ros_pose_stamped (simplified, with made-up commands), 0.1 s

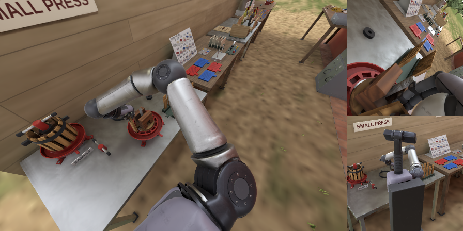R 535 -107 226, 1 -2 -100, 27 -96 2, 4, tips 13 30 105, 20 46 105, 6 45 105, -8 36 47. Base. Head -40 52. Camera 110 -50 711, 47 -39 -79, -64 -77 0
pose: {position: {x: 0.5346, y: -0.1073, z: 0.2261}, orientation: {x: 0.991, y: 0.135, z: 0.001, w: 0.010}}
gripper: {position: 0.0035}
thumb: {thumb_x: 0.0128, thumb_y: 0.0297, thumb_z: 0.1045}
index: {index_x: 0.0200, index_y: 0.0463, index_z: 0.1052}
middle: {middle_x: 0.0057, middle_y: 0.0453, middle_z: 0.1054}
ring: {ring_x: -0.0082, ring_y: 0.0357, ring_z: 0.0467}
base: {forward: 0.0000, left: 0.0000, turn_left: 0.000}
head: {pan: -0.697, tilt: 0.909}

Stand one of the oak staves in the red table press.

pose: {position: {x: 0.5362, y: -0.1140, z: 0.2231}, orientation: {x: 0.991, y: 0.135, z: 0.001, w: 0.009}}
gripper: {position: 0.0000}
thumb: {thumb_x: 0.0135, thumb_y: 0.0413, thumb_z: 0.1009}
index: {index_x: 0.0188, index_y: 0.0417, index_z: 0.1032}
middle: {middle_x: 0.0047, middle_y: 0.0398, middle_z: 0.1034}
ring: {ring_x: -0.0082, ring_y: 0.0358, ring_z: 0.0466}
